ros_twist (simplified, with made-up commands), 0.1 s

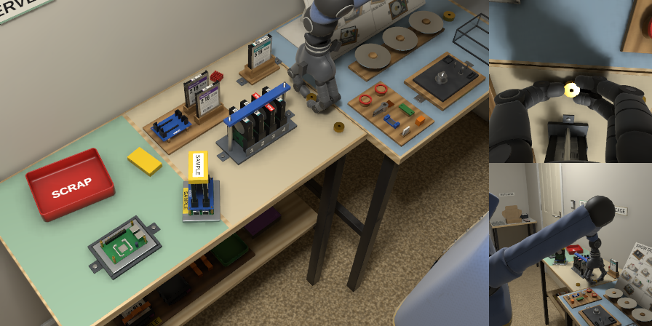R 703 -50 3, 1 -1 -100, -100 -7 -1, 13, tips 0 -20 158, 15 16 160, -15 15 159. Camera -95 732 1170, 50 -36 -79, -58 -81 0

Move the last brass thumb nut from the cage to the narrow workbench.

twist: {linear: {x: 0.003, y: -0.004, z: -0.001}, angular: {x: -0.03, y: 0.03, z: 0.00}}
gripper: {position: 0.000}
thumb: {thumb_x: 0.000, thumb_y: 0.000, thumb_z: 0.000}
index: {index_x: 0.000, index_y: 0.009, index_z: -0.001}
middle: {middle_x: 0.000, middle_y: 0.000, middle_z: 0.000}
